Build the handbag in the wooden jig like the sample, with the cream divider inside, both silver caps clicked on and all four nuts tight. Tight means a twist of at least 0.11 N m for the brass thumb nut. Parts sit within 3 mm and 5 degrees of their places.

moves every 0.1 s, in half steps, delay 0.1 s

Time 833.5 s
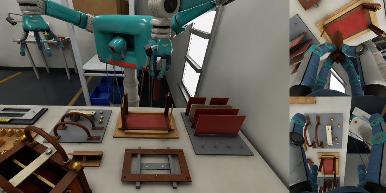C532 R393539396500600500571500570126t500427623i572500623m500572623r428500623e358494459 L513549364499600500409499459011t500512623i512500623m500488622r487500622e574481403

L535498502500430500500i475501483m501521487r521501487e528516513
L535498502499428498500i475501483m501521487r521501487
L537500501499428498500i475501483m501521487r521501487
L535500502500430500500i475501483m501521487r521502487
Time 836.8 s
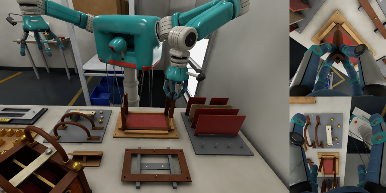C532 R393539396500600500571500570126t500427623i572500623m500572623r428500623e357494459 L530572364502600498500498400011t500512623i512500623m500487623r487500623e584492405

L501556504i475503483m502521487r521503487
L501548504t501483490i475503483m502521487r521503487
L501538502t501483490i475503483m502521487r521503487
L501526502t501483490i475503483m502521487r521503487
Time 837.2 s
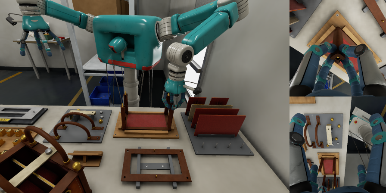C532 R393539396500600500571500570126t500427623i572500623m500572623r428500623e358494459 L529584364502600498500498400011t500512623i512500623m500487623r487500623e581495401

L501516502t500487493i480502488m502516491r516502491
L501506502t500495498i493501497m501506498r506501498
Lt500501500i501500500m500499500r499500500
Lt500502500i502500500m500498500r498500500
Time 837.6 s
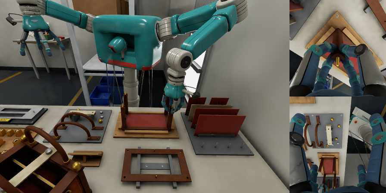C532 R393539396500600500571500570126t500427623i572500623m500572623r428500623e358494459 L529588364501600498500498400013t500513623i513500623m500487623r487500623e580496400

Lt500503499i503500499m500497499r497500499
Lt500504499i504500499m500496499r496500499
Lt500508500i509500500m500491500r491500500
Li507500500m500493500r493500500
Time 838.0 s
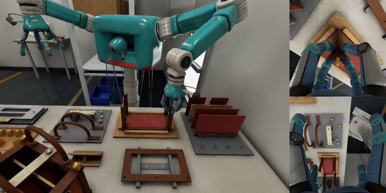C532 R393539396500600500571500570126t500427623i572500623m500572623r428500623e358494459 L529588364502600498500498400020t500517623i516500623m500484622r483500622e580496400

Lm500495501r495500501
hold
hold
hold
L501486502
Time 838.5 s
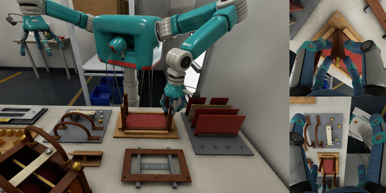C532 R393539396500600500571500570126t500427623i572500623m500572623r428500623e358494459 L529588364502600498500498400032t500523623i522500623m500477623r477500623e580496400

L501472502t500501500i501500500m500499500r499500500
L503454501
L505440502497502499500
L512444504497504499500
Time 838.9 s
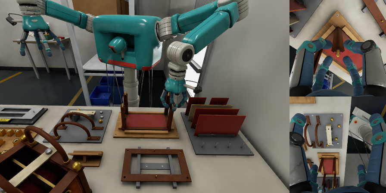C532 R393539396500600500571500570126t500427623i572500623m500572623r428500623e358494459 L530581364502600497500497400033t500524623i523500623m500477623r477500623e582495402

L520458503500508500500
L534478504502514499500
L548494508500520500500
L562504511500528500500
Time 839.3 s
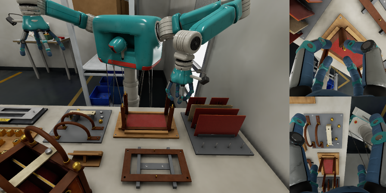C532 R393539396500600500571500570126t500427623i572500623m500572623r428500623e358494459 L536574364502600497492497400034t500524623i523500623m500476623r476500623e587494407

L575512512500532500500
L581516512500534500500
L583516512500534500500
L581516512500534500500
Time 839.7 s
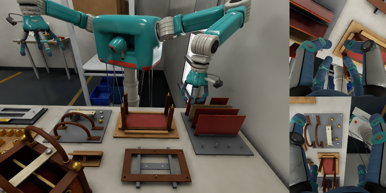C532 R393539396500600500571500570126t500427623i572500623m500572623r428500623e358494459 L552577367501600497467497405034t500524623i523500623m500476623r476500623e597498418

L582514514500536500500
L582514514500536500500
L581516512500536500500
L574518511500532500500
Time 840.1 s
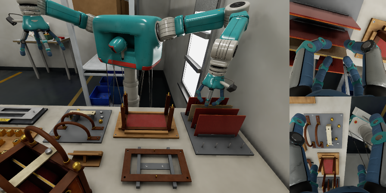C532 R393538397500600500571500570126t500427623i572500623m500572623r428500623e358494459 L573581369500600496441497419034t500524623i523500623m500476623r476500623e604502432

L564522510500528500500
L541532506500518500500
L523538504500508500500
L507534502500504500500
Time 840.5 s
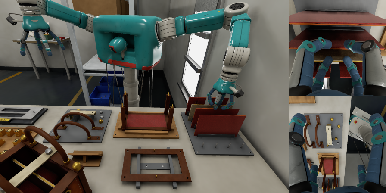C532 R393538397500600500571500570126t500427623i572500623m500572623r428500623e358494459 L583589371499600497430497429034t500524623i523500623m500476623r476500623e605502434

L501526502
L501512502
L501502502
hold
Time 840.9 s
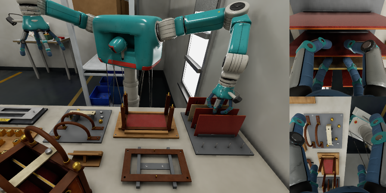C532 R393539397500600500571500570126t500427623i572500623m500572623r428500623e358494459 L583593371499600497429497429034t500524623i523500623m500476623r476500623e604502432

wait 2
L501498502
hold
L502502499499500498500
Lt500495500i496500500m500505500r506500500
L502500499
Lt500495500i496500500m500505500
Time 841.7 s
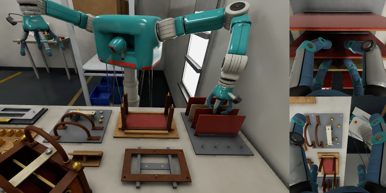C532 R393539396500600500571500570126t500427623i572500623m500572623r428500623e358494459 L583593370500600497429497429033t500523623i523500623m500477623r477500623e604502431

Lt500495500i495500500m500506500r506500500
Lt500495500i495500500m500505500r506500500
Lt500495500i495500500m500506500r506500500
Lt500495500i495500500m500506500r506500500
